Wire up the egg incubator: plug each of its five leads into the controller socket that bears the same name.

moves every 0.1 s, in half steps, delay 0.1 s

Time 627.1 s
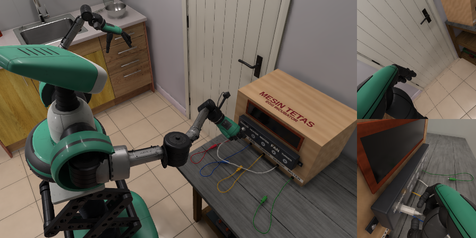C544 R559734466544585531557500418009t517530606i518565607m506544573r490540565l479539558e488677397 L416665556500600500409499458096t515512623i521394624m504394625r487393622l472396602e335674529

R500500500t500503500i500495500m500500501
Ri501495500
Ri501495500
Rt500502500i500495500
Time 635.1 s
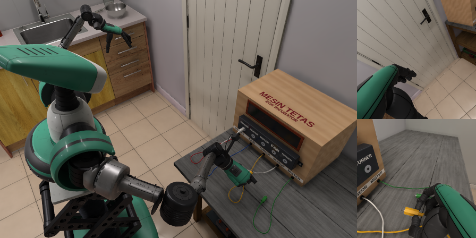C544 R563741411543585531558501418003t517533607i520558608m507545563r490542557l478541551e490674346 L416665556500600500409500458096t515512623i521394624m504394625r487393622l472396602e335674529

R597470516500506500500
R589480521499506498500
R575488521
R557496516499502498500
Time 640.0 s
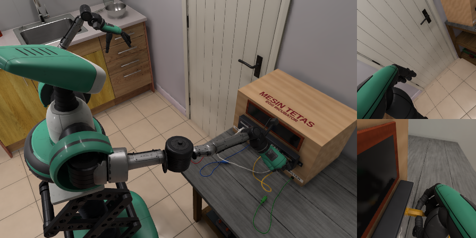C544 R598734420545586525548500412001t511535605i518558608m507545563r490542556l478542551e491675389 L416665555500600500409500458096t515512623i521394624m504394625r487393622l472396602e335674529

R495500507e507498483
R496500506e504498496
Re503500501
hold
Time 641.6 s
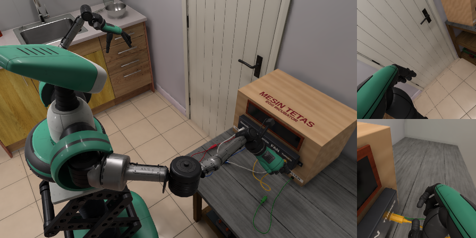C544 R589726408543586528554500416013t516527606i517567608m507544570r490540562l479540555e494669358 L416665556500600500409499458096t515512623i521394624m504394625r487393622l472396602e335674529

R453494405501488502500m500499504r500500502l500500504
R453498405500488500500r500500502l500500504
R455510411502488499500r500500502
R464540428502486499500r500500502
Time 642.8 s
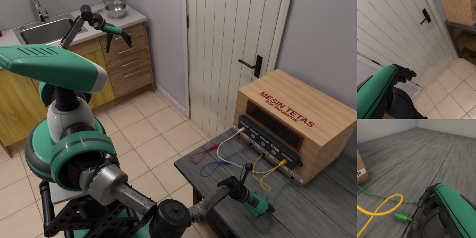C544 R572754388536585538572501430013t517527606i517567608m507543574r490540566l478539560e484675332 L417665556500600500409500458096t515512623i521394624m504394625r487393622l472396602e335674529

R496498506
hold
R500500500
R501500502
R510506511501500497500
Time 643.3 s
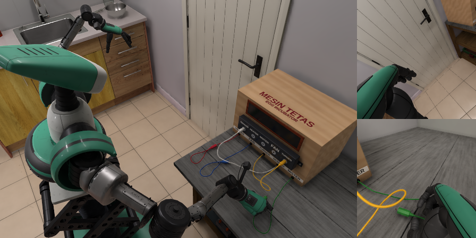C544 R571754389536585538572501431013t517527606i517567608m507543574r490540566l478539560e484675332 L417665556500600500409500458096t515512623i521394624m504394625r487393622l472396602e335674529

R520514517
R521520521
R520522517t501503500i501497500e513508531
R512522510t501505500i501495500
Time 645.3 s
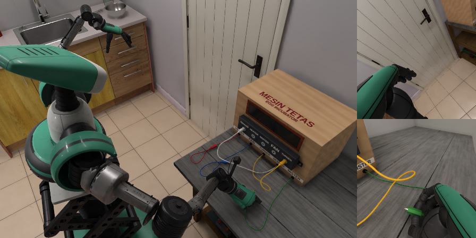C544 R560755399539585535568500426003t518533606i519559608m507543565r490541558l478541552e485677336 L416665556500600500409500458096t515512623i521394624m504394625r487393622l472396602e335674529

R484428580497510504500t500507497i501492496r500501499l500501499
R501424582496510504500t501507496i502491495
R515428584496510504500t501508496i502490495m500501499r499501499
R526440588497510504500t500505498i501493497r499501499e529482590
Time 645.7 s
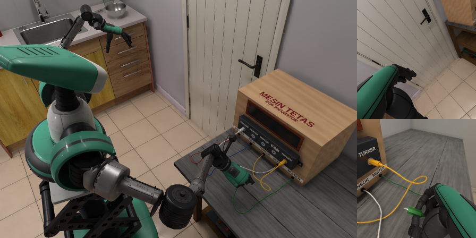C544 R560740416539587530562500421003t518533606i519558608m507545563r490542557l478542551e491675348 L416665556500600500409500458096t515512623i521394624m504394625r487393622l472396602e335674529

R543464590497510504500t500503499i501495498r500501499e523490609
R555482589497510504500
R555496578497508504500t500504498
R550498564t500505497i501494497
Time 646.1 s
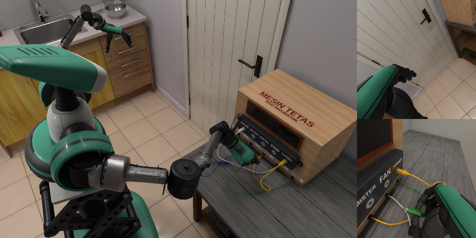C544 R570735434538589526556500417004t518533607i519558608m507545563r490543556l478542551e494674371 L417665556500600500409500458096t515512623i521394624m504394625r487393622l472396602e335674529

R539498547500502500500t500506496i501493496
R528496533t500507496i501492495
R515498517i502491495
Ri502492496
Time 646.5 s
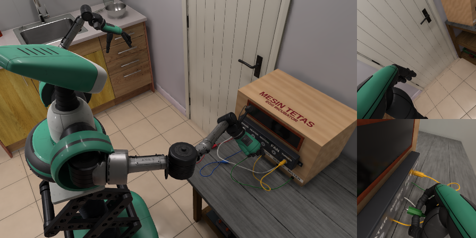C544 R576735441537589525555501417003t517533606i519558608m507545563r490543556l478542551e492675385 L416665556500600500409500458096t515512623i521394624m504394625r487393622l472396602e335674529

Rt500503498i500495498
hold
hold
hold
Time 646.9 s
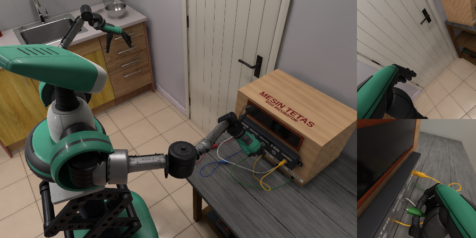C544 R576735441538589526555500417004t517533606i518559608m507545563r490543556l478542551e492675385 L416665556500600500409500458096t515512623i521394624m504394625r487393622l472396602e335674529

R500498500
hold
R504498503499502498500
R508498507500506500500
R510498511500506500500
R512498510
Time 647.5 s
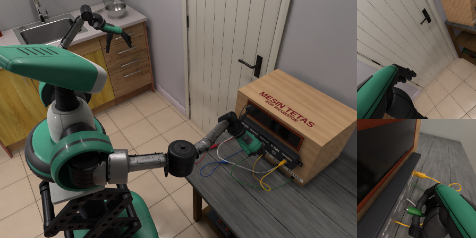C544 R577735442538589525554500416004t517533606i518559608m507545563r490543556l478542551e492675387 L416665556500600500409500458096t515512623i521394624m504394625r487393622l472396602e335674529

R511498508
R510496506
R507494505500500500500t501503498i501493496
R505496506t502504498
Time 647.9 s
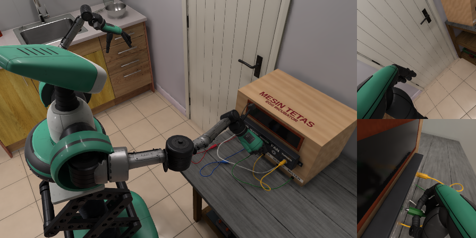C544 R579735443539589524553500415003t516534606i518559608m507545563r490543556l478542551e490675393 L416665556500600500409500458096t515512623i521394624m504394625r487393622l472396602e335674529

Rt503505498i502492496
Rt503506497i502491495
Rt503507497i502490495
hold
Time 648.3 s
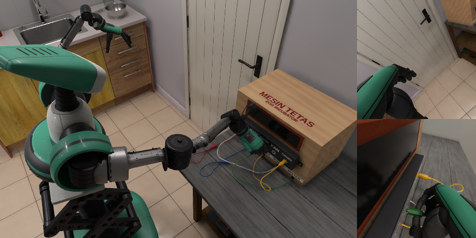C544 R579734443539589524552500415003t516534605i519559608m507545563r490543556l478542551e490675393 L416665556500600500409500458096t515512623i521394624m504394625r487393622l472396602e335674529

R505498506t503512494i503485491
R507498510501500497500t504516492i504482489
R509498513503500496500
R510498515504498496500t505516492i504482489
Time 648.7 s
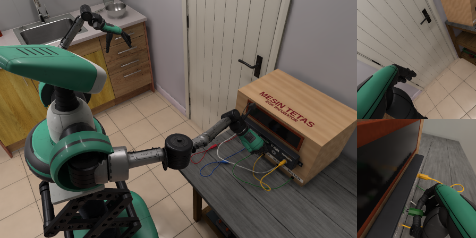C544 R580734444540589524552500415002t515535605i518558607m507545563r490543556l478542551e489675394 L416665556500600500409500458096t515512623i521394624m504394625r487393622l472396602e335674529

R512498519504498496500
R513498521503498496500t505517491
R509498518
R508496516501498497500
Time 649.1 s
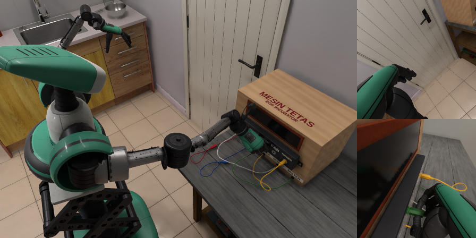C544 R581734445542587526552500414002t515535605i518558607m507545563r490543556l478542551e488676396 L416665555500600500409500458096t515512623i521394624m504394625r487393622l472396602e335674529

hold
hold
hold
R502498508
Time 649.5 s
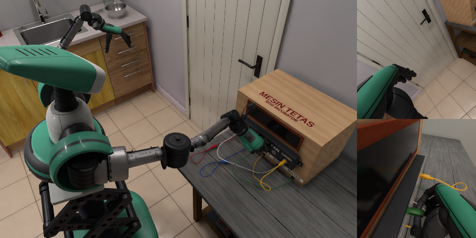C544 R581735445543587526551500414002t515535605i518558607m507545563r490543556l478542551e489676396 L416665555500600500409500458096t515512623i521394624m504394625r487393622l472396602e335674529

R495498503
R495498503
hold
R498496505
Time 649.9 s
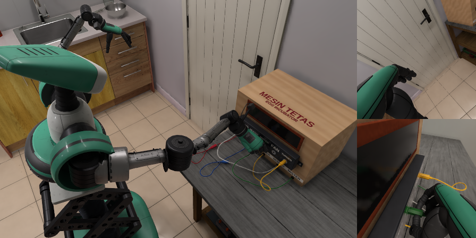C544 R580735445543586526552500415002t516535605i518558607m507545563r490543556l478542551e490675392 L417665556499600500409499458096t515512623i521394624m504394625r487393622l472396602e335674529

hold
Rt502513493i503486492
Rt501505498i501495498
R501498506t500499500i500500501
R501496506t500499500i500501500
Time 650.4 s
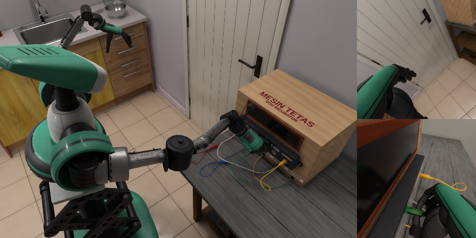C544 R580734445543587526552500415003t517534606i518559608m507545563r490543556l478542551e490675393 L416665556500600500409500458096t515512623i521394624m504394625r487393622l472396602e335674529

R499494503t500498500i500501499
R493480499t500497501i500501499
R482466491500502500500t500494501i500505499m500499502r500499501l500499501
R459462489500504500500i499506499m500499505r500497503l500500503
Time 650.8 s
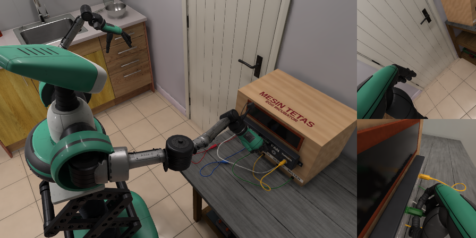C544 R580733445543587526553500415007t516532606i518562608m507545563r490543556l478542551e491675391 L417665556500600500409499458096t515512623i521394624m504394625r487393622l472396602e335674529

R437470489500506500500t501497500i500504500m500498507r500498506l500499504
R412482490500508500500i500501500m500499507
R396490489500510500500m500500506r500500503l501498505
R386492492500510500500r500500502l501498503
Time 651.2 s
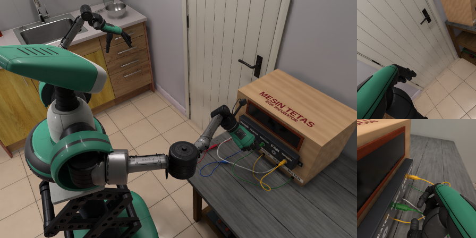C544 R568726443544586525549500413013t517527607i518567607m507543570r490540561l478541555e494671380 L416665556500600500409500458096t515512623i521394624m504394625r487393622l472396602e335674529

R385492493502510499500r500500502l501499503
R385494493502510499500r500500502e505478484
R386500492500512500500r500500502e505460502
R402526491498514501500r500500502l500500501e503462519
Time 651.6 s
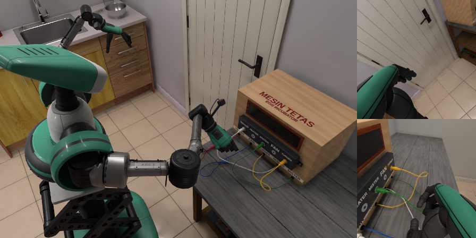C544 R541725441548585523542501409013t517527607i518567607m507544574r490540564l479539559e495667373 L416665556500600500409499458096t515512623i521394624m504394625r487393622l472396602e335674529

R420556493500514500500e498490528
R453584496500512500500e494524532
R481598498500510500500
R496602497500510500500
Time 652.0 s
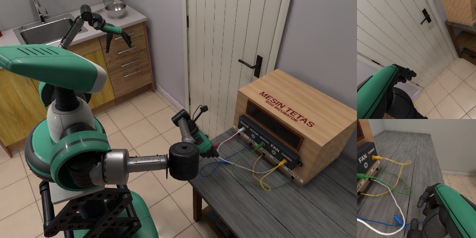C544 R528738440550585518534500406013t517527607i518567607m507544574r490540566l479539560e494670379 L416665556500600500409500458096t515512623i521394624m504394625r487393622l472396602e335674529

R499594498500510500500
R498574501
R498550501501504497500
R499526498
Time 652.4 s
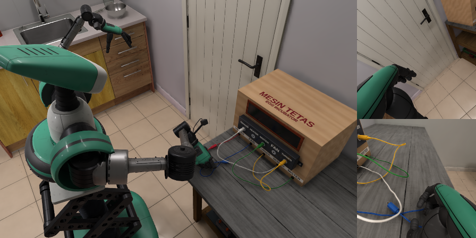C544 R528756440551585515528500404013t517527607i518567607m507544574r490540566l479539560e491679384 L417665556500600500409499458096t515512623i521394624m504394625r487393622l472396602e335674529

hold
hold
hold
hold
R512498505501506502500t500503500i500498500
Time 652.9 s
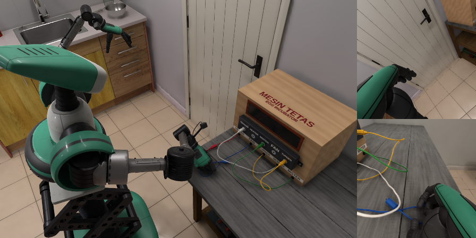C544 R528758440552584515528500404013t517527607i518567607m507544574r490540566l479539560e491680385 L416665556500600500409500458096t515512623i521394624m504394625r487393622l472396602e335674529

R523500511501512502500t500502499
R533500517500518500500t500505498i500496498m500500498r500501498l500500498
R538500517500522500500t500500499i500499500m500500501r499500500l500500499
R538498514500522500500t500503499i500497499m500500499r500500499
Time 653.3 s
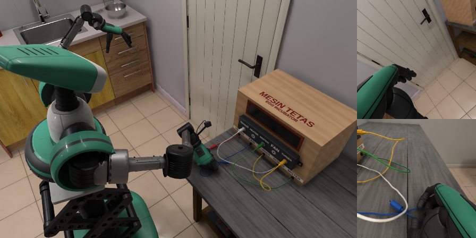C544 R533758442553584510518501402008t517531605i518564606m507544573r490540565l479539559e489681391 L416665556500600500409500458096t515512623i521394624m504394625r487393622l472396602e335674529

R537498506501520502500t500499501i500500501m499500501r500500501l500500501
R534498501501518502500t500501500i500498500
R530500498500516500500t500500501i500499501m500500501
R520508499t500504501i500496501
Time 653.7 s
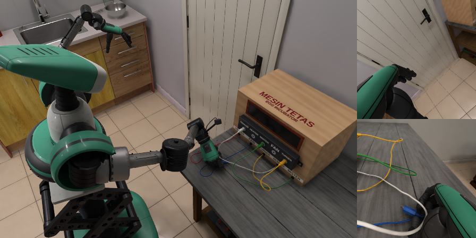C544 R541758443553585503504501400007t517531606i518563607m506543574r490540566l478539559e485683399 L416665556500600500409500458096t515512623i521394624m504394625r487393622l472396602e335674529

R509516500500504500500i500496501
R504512500t501504500i501495500
Rt500500499i500498499
Rt501503498i501495497m500500498r500500498l501500498
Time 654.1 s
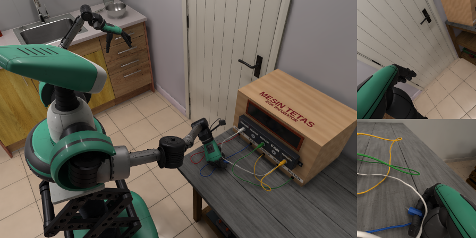C544 R542759443553585501500501400003t517534606i518560608m506543574r490540566l478539560e483685401 L416665556500600500409500458096t515512623i521394624m504394625r487393622l472396602e335674529

Rt501507496i502491495m500500497r500500497
Rt501509497i502491496m500500497r500500497l501500497
Rt501509497m500500497r500500497
Ri501491496m500500497r500500497l501500497
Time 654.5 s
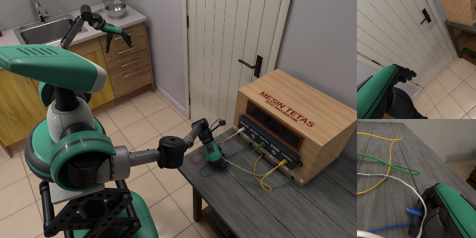C544 R543760443553585501500501400002t518534606i519559608m506543571r490541563l479539557e483685401 L416665556500600500409500458096t515512623i521394624m504394625r487393622l472396602e335674529

Rt501509496m500500497r500500497
R499502498m500500497r500500497l500500498
R492494484500498500500m500500497l500500498
R480488465500494500500i502490495m500500497r500501497l500501498
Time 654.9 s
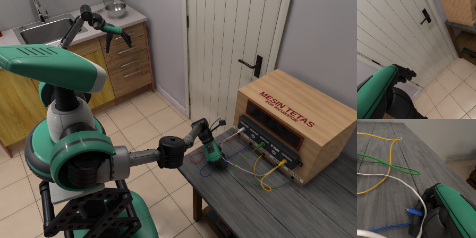C544 R542760443553585501501501400002t518534606i518559608m507543567r490540560l479539554e485684399 L416665556500600500409500458096t515512623i521394624m504394625r487393622l472396602e335674529

R466484436500486500500
R455480419500480500500m500501498r500501498l500501499
R470450430500478500500
R491418455500476500500
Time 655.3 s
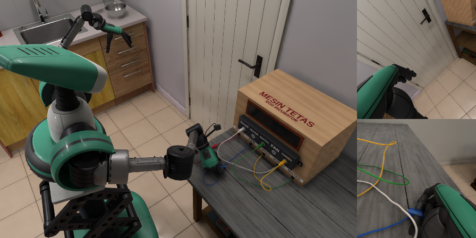C544 R535756430553585507512501401003t518534606i519559608m507544564r490541557l479540552e493677378 L417665556500600500409500458096t515512623i521394624m504394625r487393622l472396602e335674529

R512396479500476500500m500501499r499501499l500501499
R521392489498478501500
R535396494498478501500
R551408495500476500500t501507497i501493496r500501499
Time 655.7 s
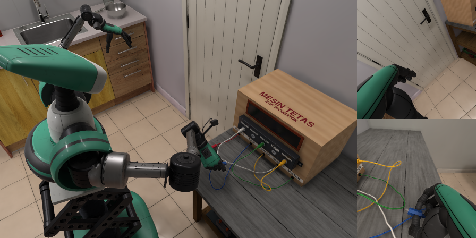C544 R538735426551585516528501404003t518534606i519559608m507545563r490542556l478541551e495664365 L416665556500600500409500458096t515512623i521394624m504394625r487393622l472396602e335674529

R579440496500474500500t500504499i500495498
R600474499500474500500
R612500500500476500500t501505498
R613512502500478500500t501506497i501494496
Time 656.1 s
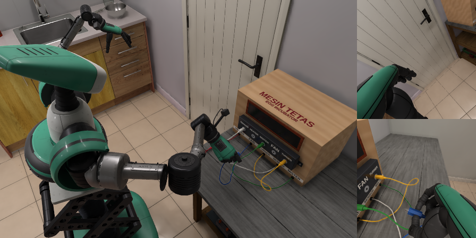C544 R554724426547585525545501411003t517534606i518559609m507545563r490543556l478541551e495660361 L416665556500600500409500458096t515512623i521394624m504394625r487393622l472396602e335674529

R603518505500482500500t501507497i502493496
R590520506502486499500t501508496i502492495
R575526512501490497500t501509496i502491495
R563532513t501510495i501490494
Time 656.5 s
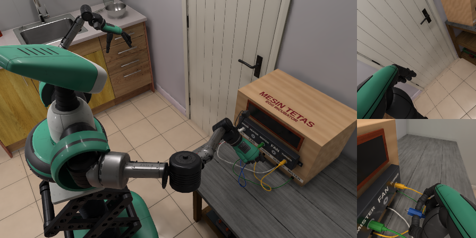C544 R575728427543585530556501417003t517534606i519559608m507545563r490543556l478541551e495663367 L417665556500600500409500458096t515512623i521394624m504394625r487393622l472396602e335674529

R549532513
R537526511
R519516506i502490495
hold
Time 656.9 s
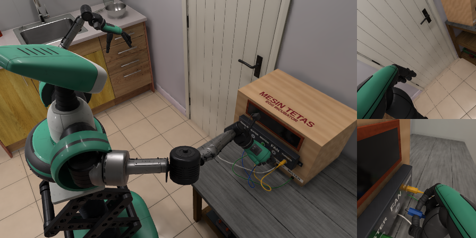C544 R585733429543585531557501418003t517534606i518559608m507545563r490543556l478541551e495668375 L417665556500600500409500458096t515512623i521394624m504394625r487393622l472396602e335674529

Rt501508496i502492495
Rt500505498i501494497
Ri501495497
Rm500500501
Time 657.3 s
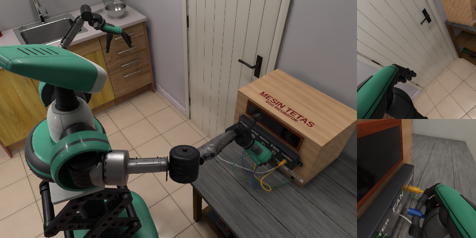C544 R585734429543585531557501418003t517534606i519559608m507545563r490543556l478541551e495668375 L416665556500600500409500458096t515512623i521394624m504394625r487393622l472396602e335674529

R500500500500498500500
R501498502
R507498505
R513496512t501505498
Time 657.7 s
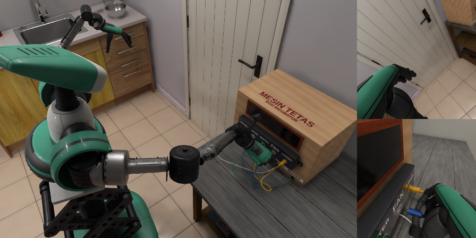C544 R585734429543585531557501418003t517534606i519559608m506545563r490543556l478541551e495668376 L416665556500600500409500458096t515512623i521394624m504394625r487393622l472396602e335674529

R513498513i501494497m500500499
R512498510
R508498507
R510494506t501506497
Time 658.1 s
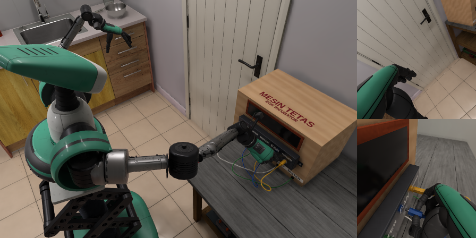C544 R588734431543585531557501418003t517534606i518559608m507545563r490543556l478541551e494669380 L416665556500600500409500458096t515512623i521394624m504394625r487393622l472396602e335674529

R508496507t502507497i501492496
Rt502508496
Rt503509496i502491495
Ri502490495
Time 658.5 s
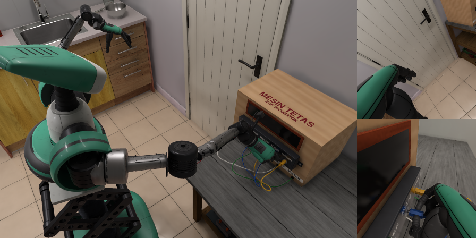C544 R588733432543585531557501418003t516534606i518559608m507545563r490543556l478541551e494669381 L416665556500600500409500458096t515512623i521394624m504394625r487393622l472396602e335674529

Rt503511495i503488493
R507500510t504517491i504483489m500500501
R513500516t504518490i503482488
R513500522
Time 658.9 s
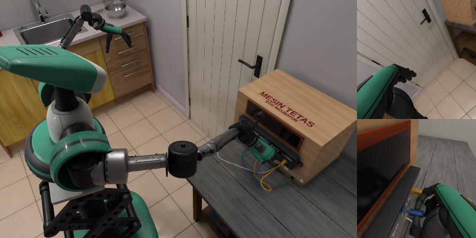C544 R589733432543585531557501418003t516534605i519559608m507545563r490543556l478541551e493670383 L416665555500600500409500458096t515512623i521394624m504394625r487393622l472396602e335674529

R513498522m500500499
R512500519
R508498516
hold
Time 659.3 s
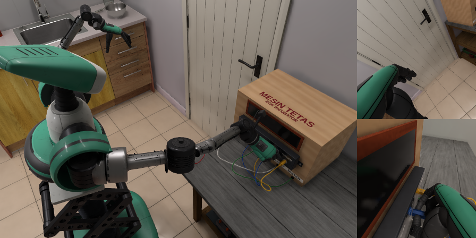C544 R591733434543585530557501418003t516535605i518559608m507545562r490543556l478541551e492671388 L416665555500600500409500458096t515512623i521394624m504394625r487393622l472396602e335674529

hold
R498498505
R494498501
R492498502
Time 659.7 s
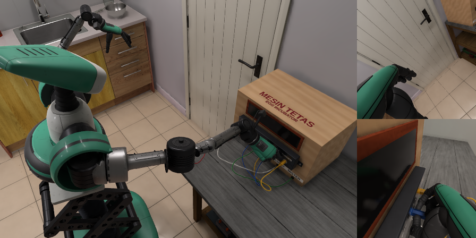C544 R591733434543585531557501418003t516535606i518559609m507545562r490543556l478541551e493671387 L416665555500600500409500458096t515512623i521394624m504394625r487393622l472396602e335674529

hold
hold
R496498506t502514493i503485492
Rt500505498i501495498
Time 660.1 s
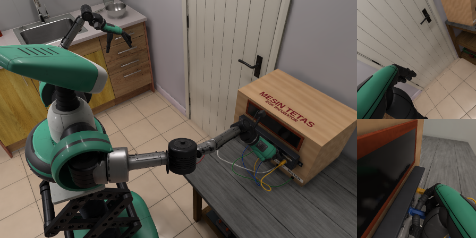C544 R590733434543585531557501418002t517535606i518559609m507545562r490543556l478541551e493671386 L417665556499600500409499458096t515512623i521394624m504394625r487393622l472396602e335674529

R496496506t500499500i500501500
R497494504t500498500
R491482500t500497501i500501499
R482468496t500497500i500501499
